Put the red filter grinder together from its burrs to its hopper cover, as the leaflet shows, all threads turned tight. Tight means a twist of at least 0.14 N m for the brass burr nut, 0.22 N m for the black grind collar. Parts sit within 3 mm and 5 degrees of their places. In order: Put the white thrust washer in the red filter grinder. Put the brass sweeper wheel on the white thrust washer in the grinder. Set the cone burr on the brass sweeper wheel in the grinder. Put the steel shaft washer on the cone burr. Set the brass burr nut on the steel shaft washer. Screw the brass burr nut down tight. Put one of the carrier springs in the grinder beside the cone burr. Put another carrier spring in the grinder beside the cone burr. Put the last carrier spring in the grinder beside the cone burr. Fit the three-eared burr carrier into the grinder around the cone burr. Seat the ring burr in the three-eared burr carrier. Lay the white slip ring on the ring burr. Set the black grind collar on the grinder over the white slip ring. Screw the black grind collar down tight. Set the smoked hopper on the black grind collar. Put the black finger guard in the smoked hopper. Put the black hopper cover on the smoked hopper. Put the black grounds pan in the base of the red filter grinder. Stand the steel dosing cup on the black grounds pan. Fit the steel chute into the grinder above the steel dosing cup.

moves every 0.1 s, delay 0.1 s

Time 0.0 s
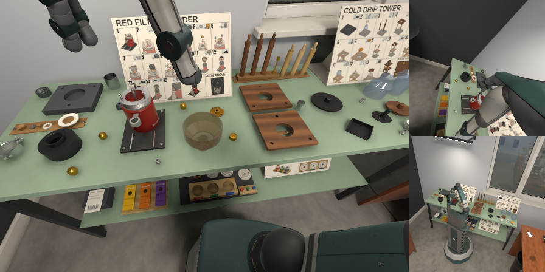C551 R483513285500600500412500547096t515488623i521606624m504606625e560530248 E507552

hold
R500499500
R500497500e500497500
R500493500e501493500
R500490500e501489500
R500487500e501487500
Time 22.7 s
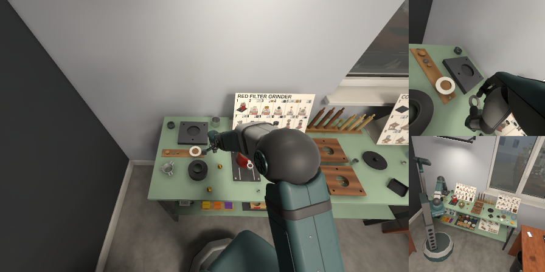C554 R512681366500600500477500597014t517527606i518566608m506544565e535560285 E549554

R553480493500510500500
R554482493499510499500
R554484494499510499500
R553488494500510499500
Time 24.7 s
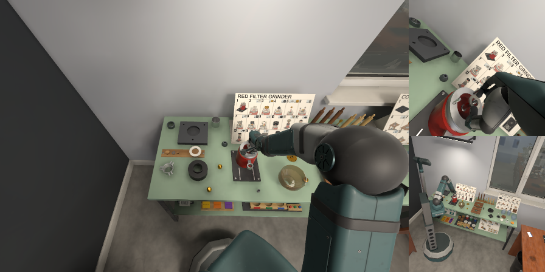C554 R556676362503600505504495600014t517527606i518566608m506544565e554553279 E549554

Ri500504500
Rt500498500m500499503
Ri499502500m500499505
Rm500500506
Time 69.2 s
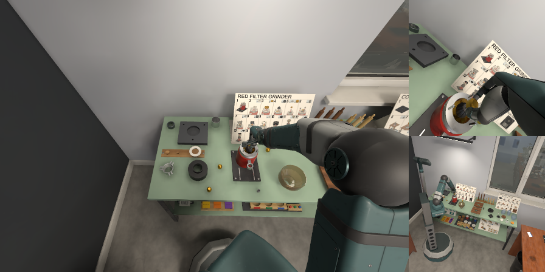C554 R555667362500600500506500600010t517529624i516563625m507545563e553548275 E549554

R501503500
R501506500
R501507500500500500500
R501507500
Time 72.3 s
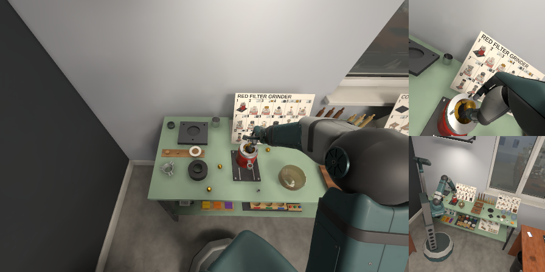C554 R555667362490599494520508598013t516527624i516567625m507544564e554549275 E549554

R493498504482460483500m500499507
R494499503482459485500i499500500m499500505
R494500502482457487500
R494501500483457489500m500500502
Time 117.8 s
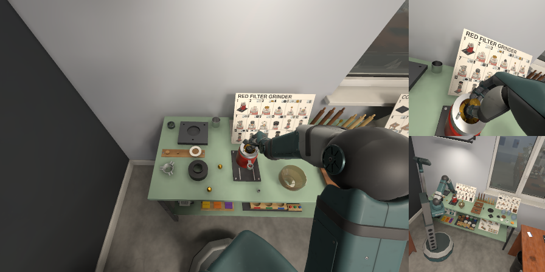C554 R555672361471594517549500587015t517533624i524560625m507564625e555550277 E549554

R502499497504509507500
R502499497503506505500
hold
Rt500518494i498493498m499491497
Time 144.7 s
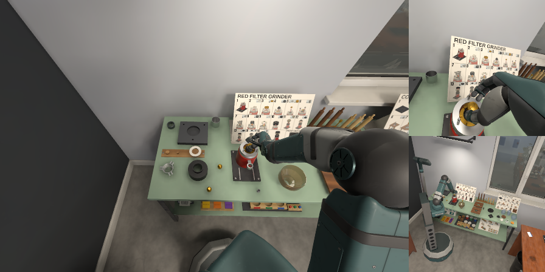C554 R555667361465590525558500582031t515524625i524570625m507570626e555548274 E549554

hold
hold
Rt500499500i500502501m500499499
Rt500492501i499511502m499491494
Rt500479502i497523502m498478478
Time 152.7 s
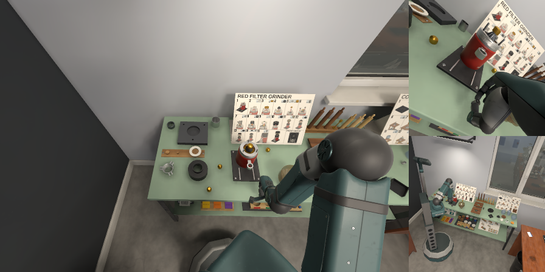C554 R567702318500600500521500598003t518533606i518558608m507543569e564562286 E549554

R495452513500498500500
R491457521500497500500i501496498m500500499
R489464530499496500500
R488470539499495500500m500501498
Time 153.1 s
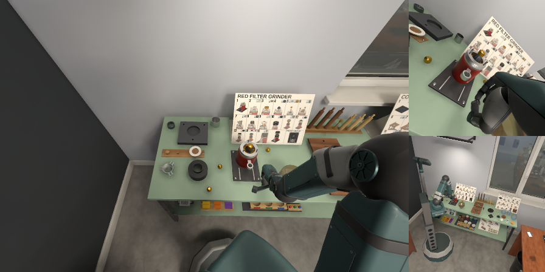C554 R565682324500600501518499598003t518533606i518558608m507543569e559545271 E549554

R488476543500496500500
R489480546501496500500i500497498
R490482547500497500500m500500501
R491484548500497500500
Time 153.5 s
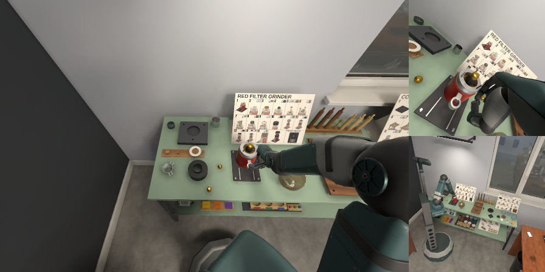C554 R560671342500600500511500599003t518533606i519557608m507544567e555543268 E549554

R492488548t500501500
R493495547501498500500
R494503543
R496512529501499500500
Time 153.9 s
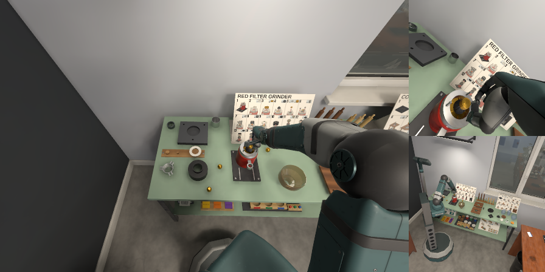C554 R557666361500600499508501600003t518533606i518558608m507544568e554548275 E549554

R498517514
R499512505t500501499
Ri501496498m500500499
hold
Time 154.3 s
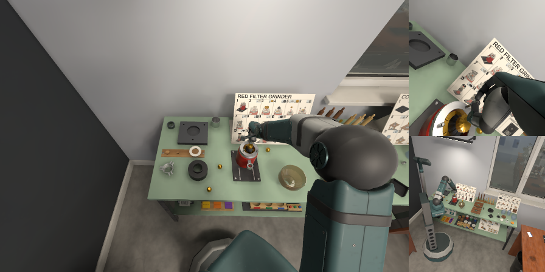C554 R556671371500600500506500600003t518533607i518558608m507544568e554555282 E549554

R500500499
hold
R499502500
R499504500
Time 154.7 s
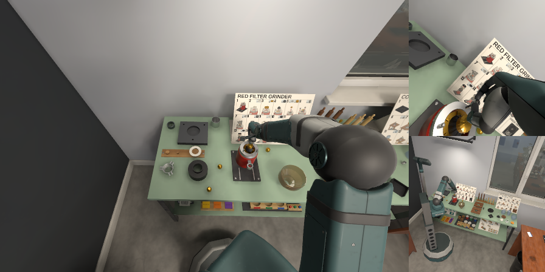C554 R555672371500600500506500600003t518533606i519558608m507544567e554555282 E549554

R499506500
R500507500i500497498
Ri500499500
R500502499t500499500i500501500
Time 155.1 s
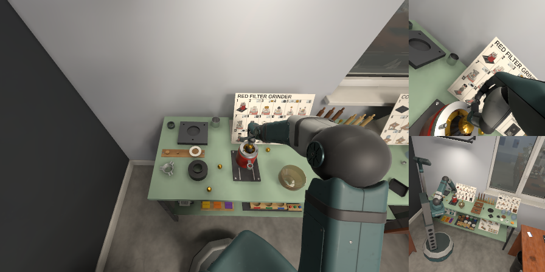C554 R555673372500600500506500600003t518533606i519558608m507544567e554556283 E549554

Rt500496502i500503500
Rt500495501i500503500
hold
hold
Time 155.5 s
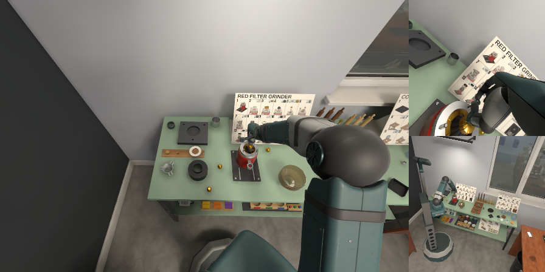C554 R555674372500600500506500600005t518532606i518560608m507544567e554556283 E549554

hold
Rt500496501
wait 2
Rt500496501
hold
R500500499
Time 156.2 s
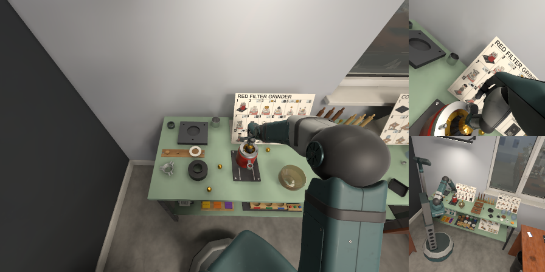C554 R555674372500600500506500600009t518529605i518561609m507544567e554556283 E549554

R500489499t500497502
R500475499
R500460499t500503500i500502499m500500503
R500452499t500504499m500499505
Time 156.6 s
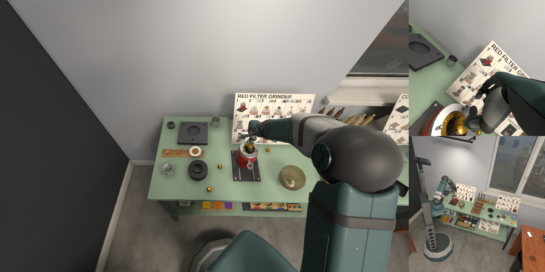C554 R555666371500600500506500600012t518526607i518561609m507544567e553553280 E549554

R500449500t500504499m500500505
R500450501m500500504
R500459500m500500503
R500470500
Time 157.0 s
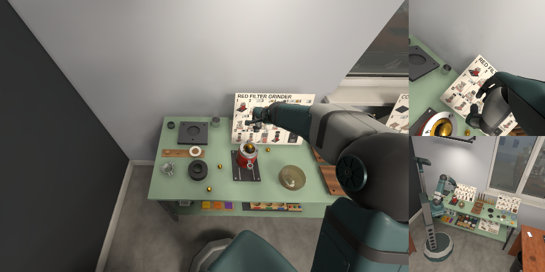C554 R555645372500600501506499600008t518530606i518563608m507544573e553544270 E549554

R500484500
hold
hold
hold
R500500500
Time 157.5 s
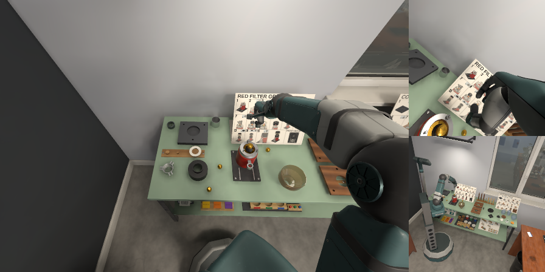C554 R555639371500600500506500600008t518531606i518563608m507543574e553542266 E549554

B506500499
B516500496
B527500492
B538500488
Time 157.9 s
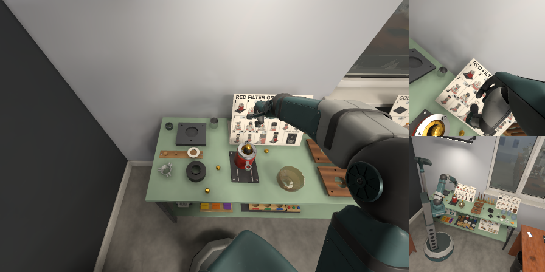C554 R555639372500600500506500600008t518531606i518563608m507543574e552542266 E549554

B547499485
B555499483
B560499483
B564499482
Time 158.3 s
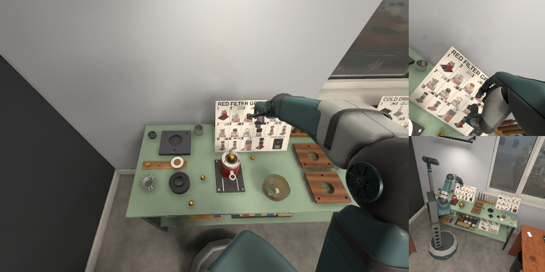C554 R555639371500600500506500600008t518531606i518563608m507543574e550542264 E549554

B566499481
B566499481
B564499481
B559499482
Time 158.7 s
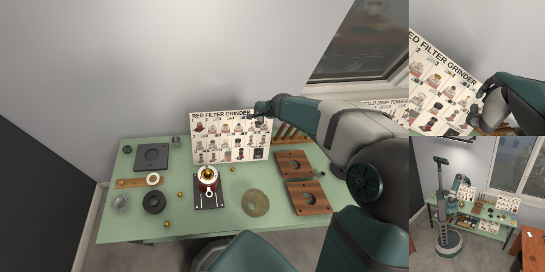C554 R555639371500600500506500600008t518531606i518563608m507543574e549542264 E549554

B553499485
B544499488
B534500491
B524500494
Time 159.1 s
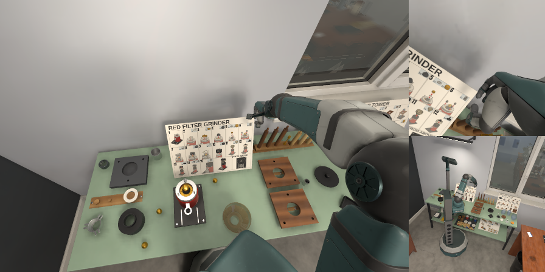C554 R555640371500600500506500600008t518531606i518563608m507543574e550542265 E549554

B513500495
B504500503
B500500519
R498499499 B499500536
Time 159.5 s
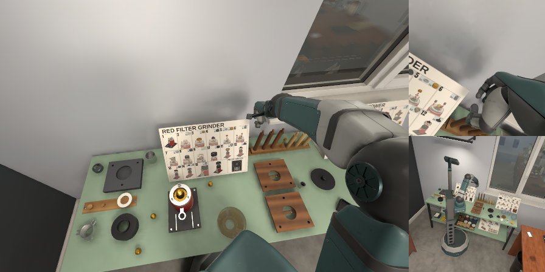C554 R555639371500600500506500600008t518531606i518563608m507543574e553542266 E549554

B500500546
B500500543
B500500529
R501500500500500500500
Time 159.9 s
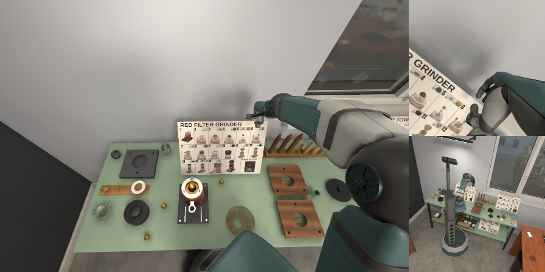C554 R555639371500600500506500600008t518531606i518563608m507543574e553542266 E549554

R501500500
R501500500
hold
hold
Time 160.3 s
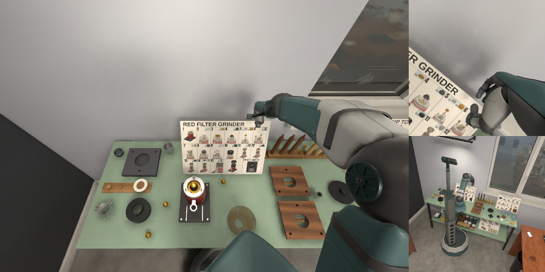C554 R555639372500600500506500600008t518531606i518563608m507543574e553542266 E549554

E494500
E473500
E443500
E414500
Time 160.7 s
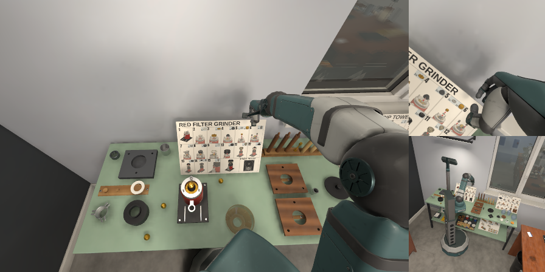C554 R547639375500600500500500600008t518531606i518563608m507543574e550542270 E546554

E400500
E407500
E434500
hold
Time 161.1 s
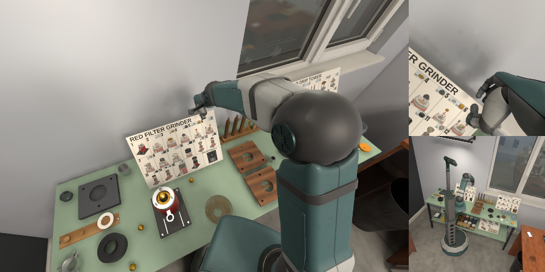C554 R488639382500600500461500592008t518531606i518563608m507543574e532542287 E523554

hold
hold
hold
hold
hold
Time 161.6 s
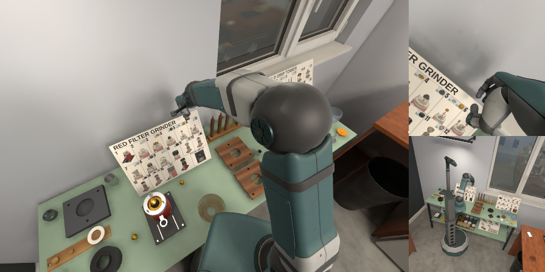C554 R476639381500600500454500589008t518531606i518563608m507543574e528542289 E519554

R507490501500501500500
R517481503500503500500
R534483506500506500500
R547492508500509500500t499494500i499506500
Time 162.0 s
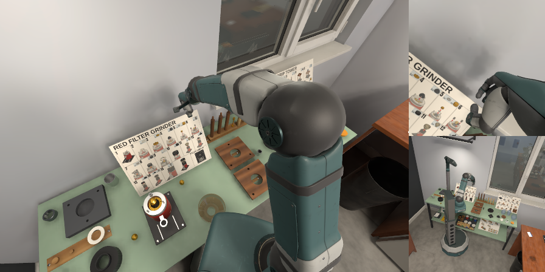C554 R481634382500600500457500590008t518531606i518563608m507543574e530540288 E519554

R553500510500510500500t499492501i498507500
R555506509500510500500
R555509509500510500500t499497500i499503500
R555511510500510500500t500499500i500501500
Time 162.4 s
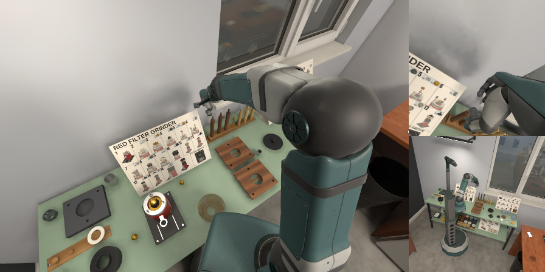C554 R503635385499600500471499596018t517523607i517570608m507543574e537538286 E519554

R556514510500511500500
R556515510500511500500
R555516509500510499500
R555516509500510499500
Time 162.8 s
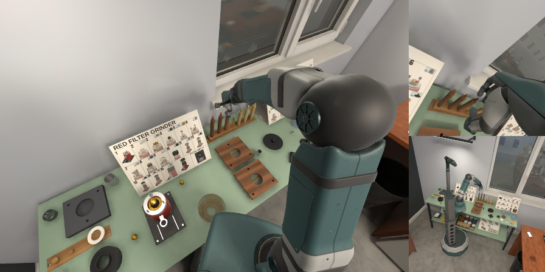C554 R526641389499600500487500599019t517523607i517570608m507543574e543538288 E519554

R555516510500510499500
R554517509500510500500
R554518509500510500500
R555518509500510500500
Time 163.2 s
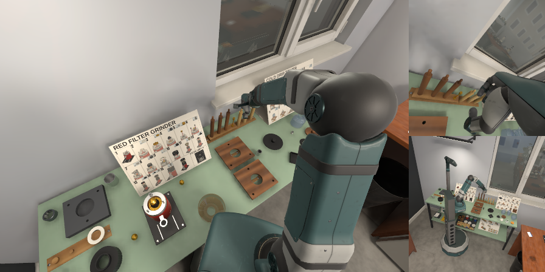C554 R548648393500600500503500600019t517523607i517570608m507543574e549541294 E519554

R555518508500510499500
R554519508501509499500
R553519508501509499500
R553520508500509500500
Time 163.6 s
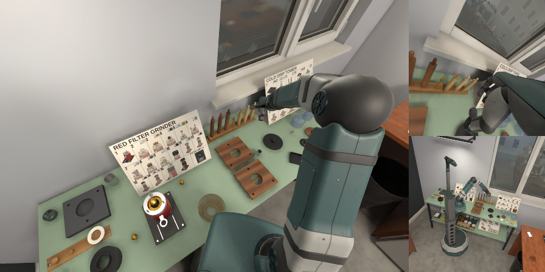C554 R568655397500600500515500599019t517523607i517570608m507543574e557547301 E519554

R553521509500509500500
R552522508500508500500
R552522508501508499500
R551523508501508499500
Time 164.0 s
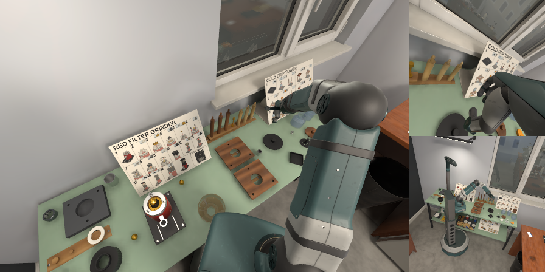C554 R593666401500600499530501595019t517523607i517570608m507543574e567555307 E519554

R550525507500507500500
R549526507500507500500
R548527508501507499500
R547529508501506499500
